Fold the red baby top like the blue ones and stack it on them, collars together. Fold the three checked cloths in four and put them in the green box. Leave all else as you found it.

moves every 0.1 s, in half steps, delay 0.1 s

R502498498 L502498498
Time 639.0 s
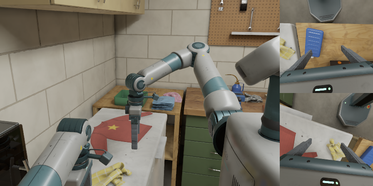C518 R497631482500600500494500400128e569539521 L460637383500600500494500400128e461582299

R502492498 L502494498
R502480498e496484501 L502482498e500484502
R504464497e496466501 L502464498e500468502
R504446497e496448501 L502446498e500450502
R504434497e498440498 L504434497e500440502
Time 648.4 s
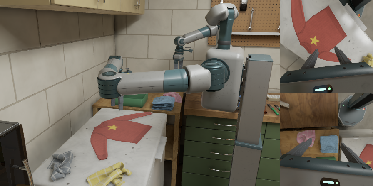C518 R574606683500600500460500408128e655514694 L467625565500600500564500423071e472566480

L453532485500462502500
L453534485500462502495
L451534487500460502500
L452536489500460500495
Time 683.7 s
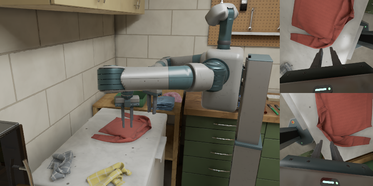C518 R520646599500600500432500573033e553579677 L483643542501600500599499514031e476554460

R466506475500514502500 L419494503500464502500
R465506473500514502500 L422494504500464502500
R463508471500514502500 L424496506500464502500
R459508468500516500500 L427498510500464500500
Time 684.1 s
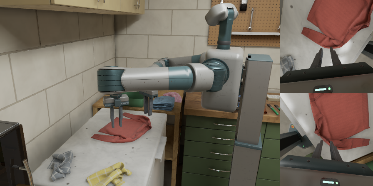C518 R514647595500600500438500578030e549580672 L468642542501600500594499534031e476554460

R454510463500520500497 L427502513500464500500
R446514456500524500500 L427504524500462502500
R442516450500526502500 L426506532498462502500
R441520445500526502500 L430508541498462502500e486508563
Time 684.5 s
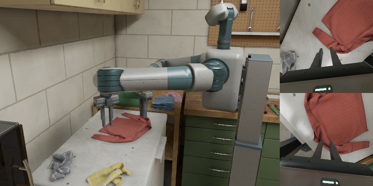C518 R506649589501600500447500585027e543581664 L455643544501600500584499554031e475556464

R441522445498526502500 L434510547500462502500e485508571
R445526444498524502500 L443512549500462502500
R449530447500524502500 L453512550500462502500
R460534454500524502500 L467516548500462502500
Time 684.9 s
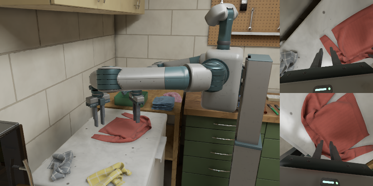C518 R495653579501600500461500592027e536585653 L443645551501600500570499571031e473557474

R472536462500524502500 L479518546500462502500
R483540470500522502500 L490524542500464502500
R490542477500518502500 L496524539500468502500
R496542485498514502500 L501524532500474502500
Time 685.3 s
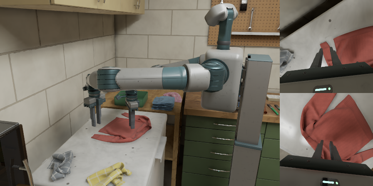C518 R489659572501600501474500597027e533589644 L438648559501600500553499585031e471560484

R498534490498510502500 L501520522500480502500
R499520496 L504512514
hold
hold
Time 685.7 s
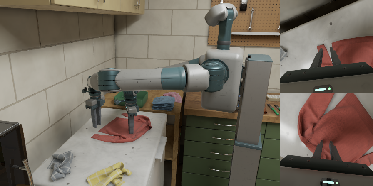C518 R488666570500600500481500598027e533593642 L438652564501600500541500591031e471562488

R502498500500500500497
hold
R502498502
hold
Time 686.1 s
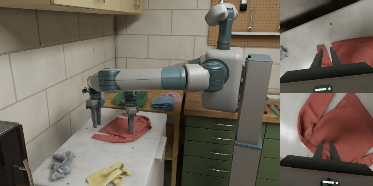C518 R488666569500600500481500598024e533593641 L438653564500600500541500591031e471562488

hold
L502496502
hold
R504496501500500502503
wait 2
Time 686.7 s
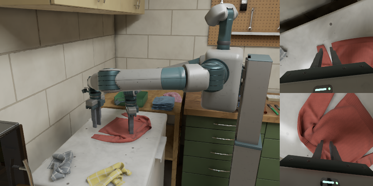C518 R488666570500600500481500598027e533593641 L438652564500600500541500591031e471562488

R502498502500500500500
hold
hold
hold
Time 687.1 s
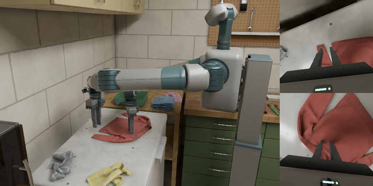C518 R488666570500600500481500598027e533593642 L438652564500600500541500591031e471562488

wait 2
R510498498
R517498493
R527498490
R534498486
R542498483
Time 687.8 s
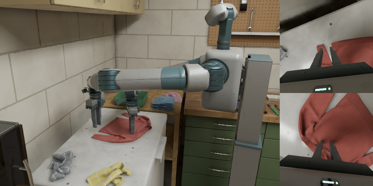C518 R490666569500600500481500598027e533593642 L438652564500600500541500591031e471562488

R548496480
R550496480
R551496480
R553498479500500500497
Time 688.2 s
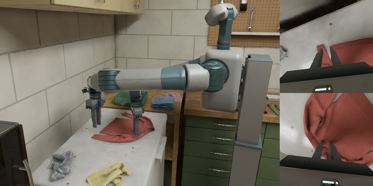C518 R497665566500600500481500598027e534594642 L438652564500600500541500591031e471562488

R555498479
R557500479
R558500481
R553498479500500498500
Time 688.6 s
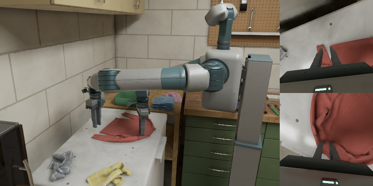C518 R506665562499600500481500598024e534596642 L438652564500600500541500591031e471562488

R548496480
R539490478500500498503
R531482479
R523466476
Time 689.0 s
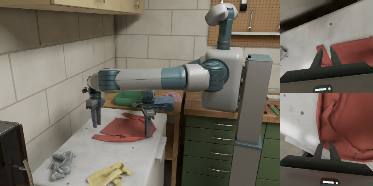C518 R514665558500600500481500598027e535598640 L438652564500600500541500591031e471562488

R517454477
R508452476
R503458477500502500500
R495466479500504500500
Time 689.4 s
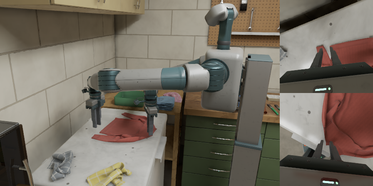C518 R517659554500600500481500598027e532596637 L438652564500600500541500591031e471562488

R484470478500506500503
R475474480500506500500
R467476481500506500500
R459478482500506500500
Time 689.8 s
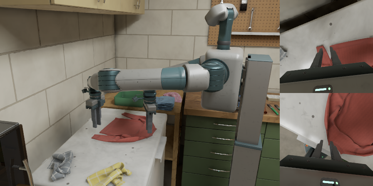C518 R514654550500600500483500599030e530593633 L438652564500600500541500591031e471562488

R451480481500506500503
R447484482500506502500
R445488484498506502500
R452492489
